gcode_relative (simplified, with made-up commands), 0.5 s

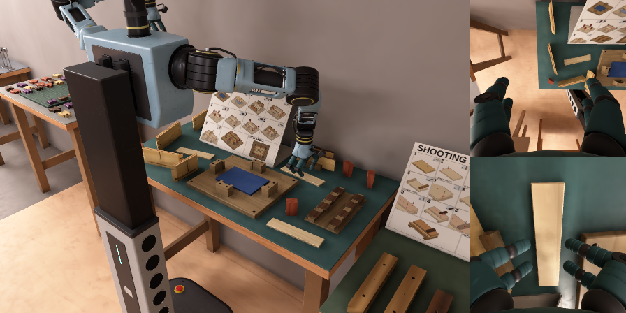R 489 -299 17, 0 0 -100, -100 8 0, 44, tips 19 -30 114, 19 30 114, -19 30 114, -19 -30 114. L 384 376 460, 0 0 -100, 0 -100 0, 112, tips 19 66 131, 19 -66 131, -19 -66 131, -19 66 131. Base. Camera -592 -915 781, 65 58 -49, 65 -76 -4

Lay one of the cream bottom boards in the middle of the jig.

T1 G91 G1 X-0.9 Y0.3 Z-6.0 A0.0 B0.0 C0.0 S43.6
